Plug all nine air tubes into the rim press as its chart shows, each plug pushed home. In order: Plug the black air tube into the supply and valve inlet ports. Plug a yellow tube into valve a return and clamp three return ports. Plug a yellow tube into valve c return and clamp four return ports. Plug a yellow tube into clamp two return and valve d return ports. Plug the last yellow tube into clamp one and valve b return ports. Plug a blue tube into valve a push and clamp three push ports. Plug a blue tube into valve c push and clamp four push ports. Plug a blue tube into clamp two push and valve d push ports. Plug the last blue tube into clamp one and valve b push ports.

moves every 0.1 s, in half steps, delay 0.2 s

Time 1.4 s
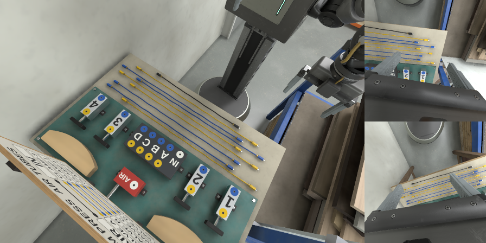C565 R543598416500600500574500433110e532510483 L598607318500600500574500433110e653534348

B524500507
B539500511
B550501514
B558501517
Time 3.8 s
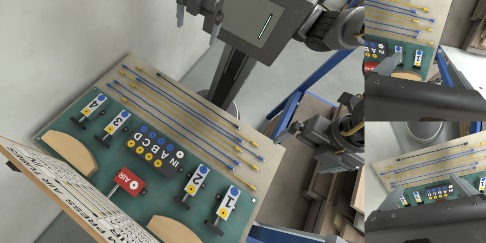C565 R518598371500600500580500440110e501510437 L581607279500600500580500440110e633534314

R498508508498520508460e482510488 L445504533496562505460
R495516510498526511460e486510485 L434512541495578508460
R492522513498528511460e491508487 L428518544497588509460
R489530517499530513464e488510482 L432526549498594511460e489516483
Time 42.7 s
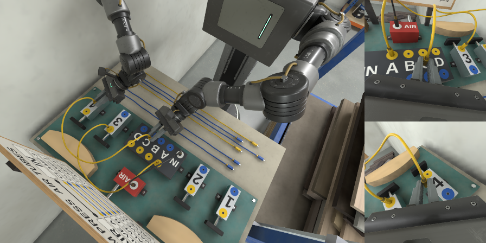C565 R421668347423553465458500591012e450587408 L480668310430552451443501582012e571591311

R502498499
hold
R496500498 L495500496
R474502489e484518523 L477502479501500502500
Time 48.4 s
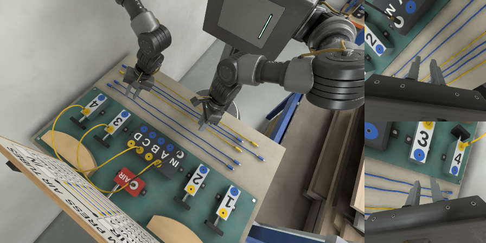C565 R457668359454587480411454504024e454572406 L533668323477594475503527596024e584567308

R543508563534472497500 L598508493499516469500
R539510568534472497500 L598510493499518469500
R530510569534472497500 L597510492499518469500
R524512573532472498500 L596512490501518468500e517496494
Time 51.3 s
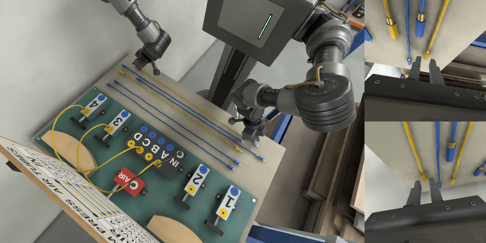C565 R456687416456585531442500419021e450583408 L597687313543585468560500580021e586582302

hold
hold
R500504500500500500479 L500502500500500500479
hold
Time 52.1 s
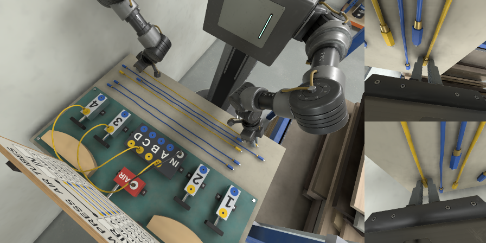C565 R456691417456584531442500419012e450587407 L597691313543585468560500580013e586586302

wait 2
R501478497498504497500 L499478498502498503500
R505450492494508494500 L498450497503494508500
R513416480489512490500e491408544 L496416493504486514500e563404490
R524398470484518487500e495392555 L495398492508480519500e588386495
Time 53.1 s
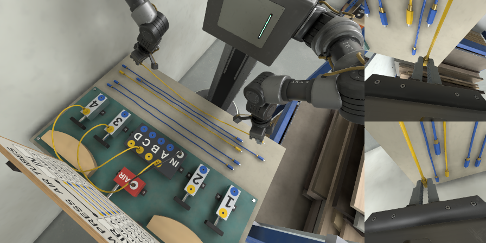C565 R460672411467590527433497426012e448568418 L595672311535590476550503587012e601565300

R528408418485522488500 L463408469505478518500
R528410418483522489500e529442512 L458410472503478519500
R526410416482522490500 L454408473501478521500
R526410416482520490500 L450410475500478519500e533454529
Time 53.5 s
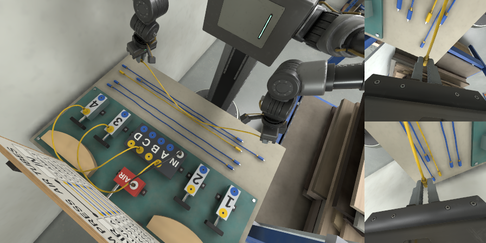C565 R465654396478595521423496437012e452554424 L590654305526595485535505593012e619551302

R526410416482522490500e544442502 L448410474500476519500e523458528
R524410415481522493500e548442497 L443410475499476520500e516462528
R519410411480524494500e543452496 L439412473498474523500e512468523
R515414406477526494500e533472493 L437416469496474524500e504474521
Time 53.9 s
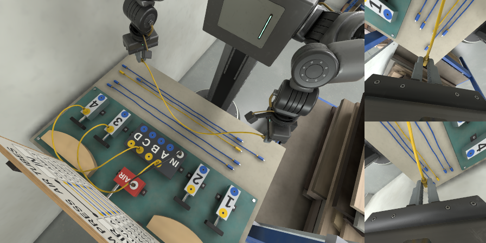C565 R470636380487598512414495449012e459543425 L580636300516598489520508598012e626542308

R508426402472528494500 L427424461494472528500e496482517
R498438401471528495500 L420438454492470529500e489490509
R491458401469528496500 L416456452491470530500
R484472403467528497500 L417472449489470531500
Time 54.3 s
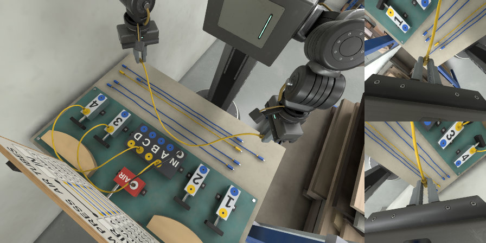C565 R473619362492600499407492465012e466536423 L568620294502599489501511599012e627537312

R483486404467528500500 L418484448489470531500
R482490407467526500500 L418490448487472532500
R482496409467526500500 L420494450486472533500
R483498411464526500500 L423500452486474533500
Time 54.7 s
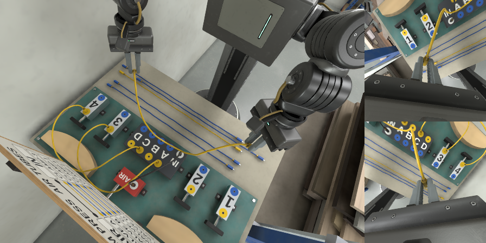C565 R471613343492598480402489486012e467538419 L552613285485597482478515596012e623538311

R483504415462524501500 L425504454486474533500
R484510420463524502500 L430512455484474534500
R486522430463522502500 L439524461484476534500e487532480
R488538441463522502500 L448536467484476534500
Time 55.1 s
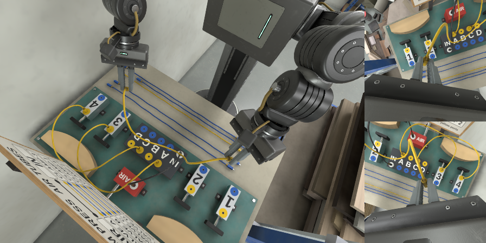C565 R467612326487591461401488505012e466543414 L537612276469590470458516589012e619543308

R490554459462522503500 L461554477484478534500
R494568476462522503500 L472568490482478535500
R497582492461520502500 L487582502482478535500
R502590503462518501500 L498590508485478536500
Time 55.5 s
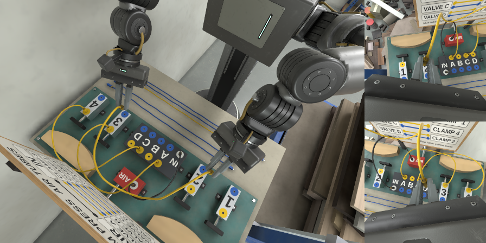C565 R464618314478579443403489523012e462551411 L526618269457578455441513580012e616550304

R506598513462518501500 L506600513487480535500e491578468
R509606518465516501500 L510608515486482533500e488586470
R512614518475512502500 L514614517488488522500e483592473
R510618520487506502500 L514616517493494512500e493602474
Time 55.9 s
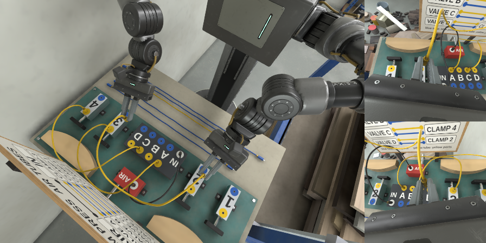C565 R464633313470565430407495536012e454565410 L525633269449564443429506570012e615563297

R511606517 L511606517e505600478
R510592515 L511592514499500503500
R509568511 L509570513
R505550508 L508550509
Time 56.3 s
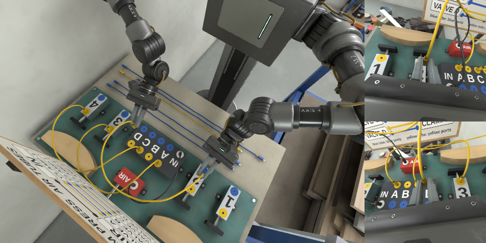C565 R467657317464554424410500543012e451582407 L527657273445553435424500565012e613582292

R503528505 L503528505
L501510502
R501500502
hold
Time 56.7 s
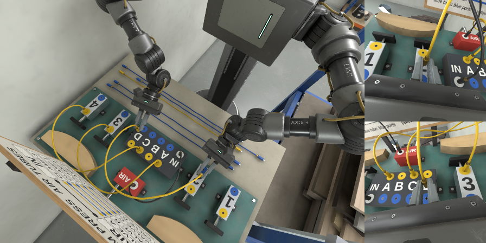C565 R468668319464554424410500543012e450590406 L529668275445552435424500565012e614591291

hold
hold
R484502475 L483502478e504516499
R470506450 L469506453e501524497
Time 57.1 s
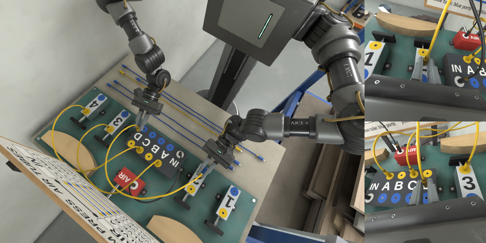C565 R468668319464554424410500543012e450590406 L529668275445552435424500565012e614591291

R464512440e508520487 L463512443
R471516448497500499500e503532491 L468514451500500500500
R481514467e501530497 L478514469
R489508483e501518497 L487508484
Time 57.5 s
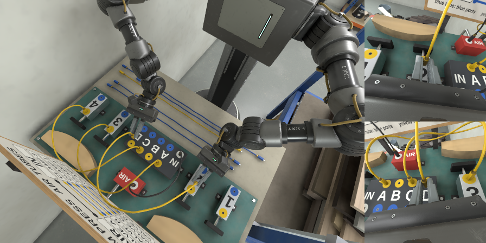C565 R463670311464554424410500543012e452592404 L523670267445553435424500565012e614594291

R497504495500500500500e502508499 L494504494
R501504497 L499506498
R502512499 L502512499502500499500
R500518500502500499500 L500518500
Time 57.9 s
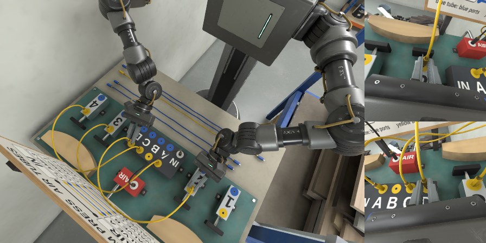C565 R460671307464553423410501543012e452596404 L521671264445553435424500564012e611596291

R499524503 L501522502
R500528500503500498500 L501526502502500496500
R500538500506500498500 L501538502
R500548500509498496500 L501546502507500493500
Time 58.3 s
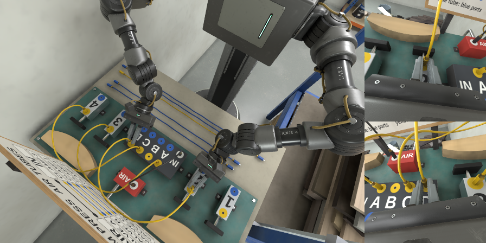C565 R461673307464553423410501543012e452597403 L521673264445552435423500564012e611597291

R500556500511498495500 L501554502
R500564500513498494500 L501562502511502491500
hold
R500550500 L500552500
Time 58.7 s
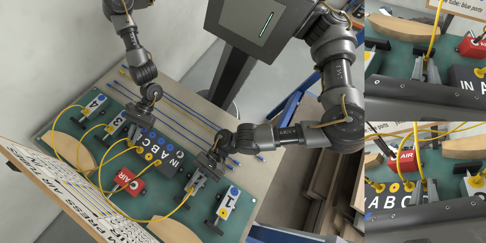C565 R461674307463552423410500544012e453599403 L521674264446551433423500563012e610599292

R500526500509496496500 L500524500507504493500
R500500500506496498500 L499500498504504495500
R500494500 L499494498
hold
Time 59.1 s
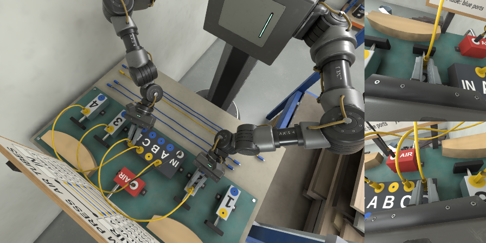C565 R461675307463552423410500543012e453600403 L521675264445551434423500564012e610600291

R500494500500500500500 L500492500
hold
hold
hold
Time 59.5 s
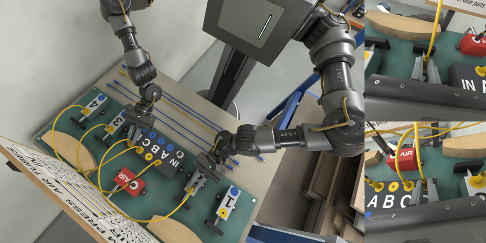C565 R461675307464554424409500542012e452599404 L521675264446554436424500565012e611599291

R500494500498500501512 L500492500498500504512
hold
hold
L502504503499500498500
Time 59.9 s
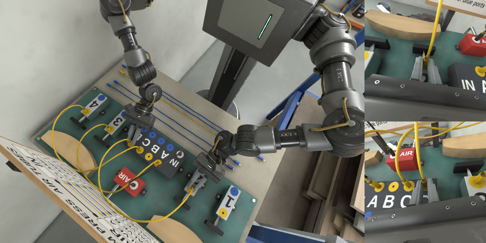C565 R461675307464554424409500542013e452599404 L521674263445553435424500565020e611598291

R504500509503500501500 L507498507499500496500
R510490522506496501500 L515484519500504493500
R516480532515490505500e495462508 L522472526503510486500e513458498
R517480534524484508500 L526468529504516476500e510448501
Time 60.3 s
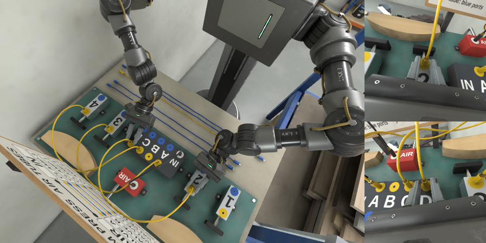C565 R461674308464554424409500542024e452598404 L521674264446553435424501565024e611598291

R515484533533480510500 L526470526504522469500e507440503
R509490532536478512500 L524472522504524466500e503442505
R508490535536476512500 L524474522505524463500
R505490540536478512500 L528474525505524463500
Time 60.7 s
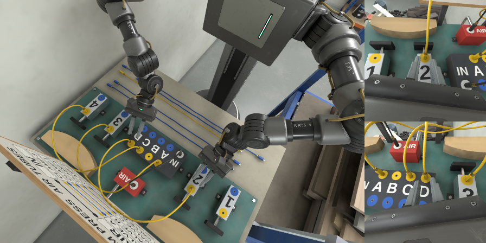C565 R464670314469564430406489531024e451590405 L526668269448563442433511573024e614589291

R503490548536478512500 L533474529505524463500
R502492554536478512500 L536478529505524463500
R498494559536476512500 L537482531505524463500
R493496562535478510500 L538486530505524463500
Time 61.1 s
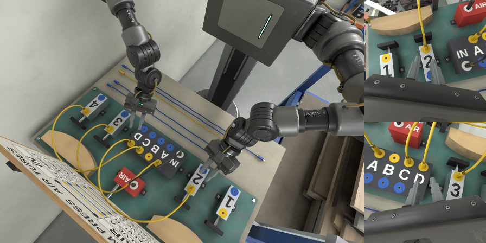C565 R465669322473577442404476512024e453580405 L532663274456576452450523583024e614578293

R488498570535478510500 L541490533505524463500
R485498576536478512500e491480520 L546492534503524465500
R482500583536476512500e490486521 L550496537503524465500
R478502588536478512500e488488522 L553500537505524463500
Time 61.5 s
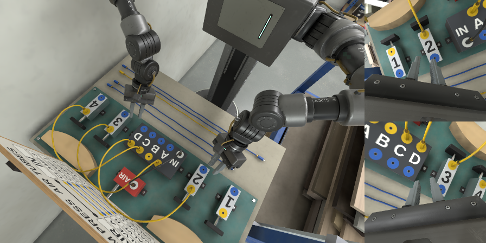C565 R464668333475586456405469494024e454573407 L539660279466585460468530590024e614570295

R475504593536478512500e483496525 L553506537505524463500e492490505
R470506596538478511500e483498525 L554510539506524465500e492498503
R466508598538478511500 L556516538506522465500e488500503
R464510602536478512500 L557518537505524463500
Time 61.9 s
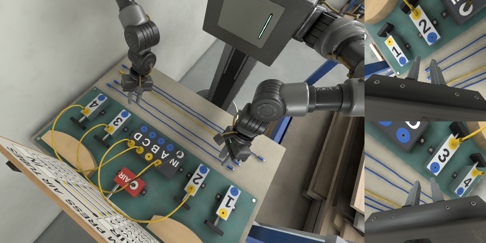C565 R460668350473593473410466472024e451571411 L548660286481592466490533594024e612565297

R462510606536476512500 L557522537505524463500
R460512607536476512500 L557526539505524463500
R456516605536478512500 L556530538503524465500
R456518600536478512500 L553532534503524465500e454506511
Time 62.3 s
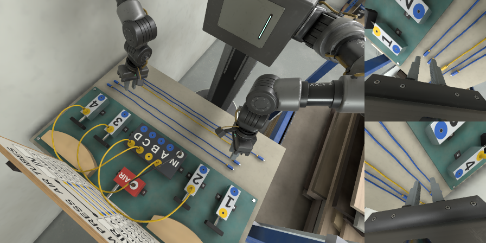C565 R453670372468595494420470448024e448569417 L561664294501596471516529595024e609564298

R455518596536478512500 L551534531505524463500e446504516
R456518593536478512500 L546536530505524463500e442510517
R455522589536478512500e499506496 L542538528505524463500
R456524579535478510500e506510484 L534536523504524466500
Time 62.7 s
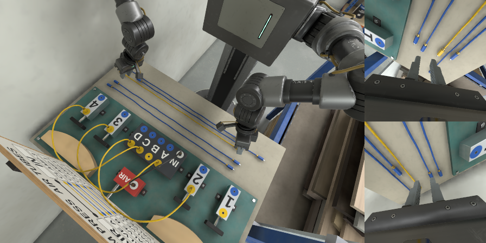C565 R445673389462592509430477432024e446570420 L570669300516594471534522591024e601565300

R459522562534478511500 L528534518505522468500
R467520548531482511500 L519530511505520471500
R475518531524484508500 L512522507504516476500
R481514519518488505500 L505516504501512483500
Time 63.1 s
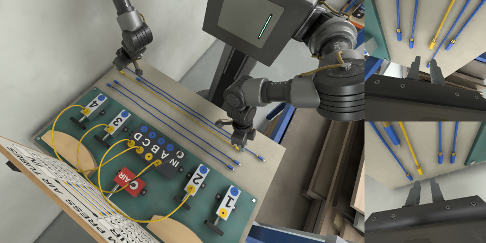C565 R436678405451584525444492417024e446572419 L577677305535589470554507584024e589571303

R489510512512492504500 L502510503500506488500
hold
hold
hold
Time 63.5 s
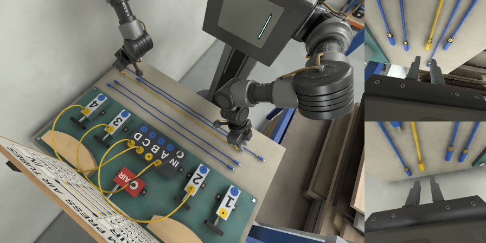C565 R433680409447579530450500413024e447576415 L578680305542585468560501580024e582575306

hold
R506516498500512500497 L492516503500500500497
R512532497500522500500 L487532506503498501500
R511536495 L489538505
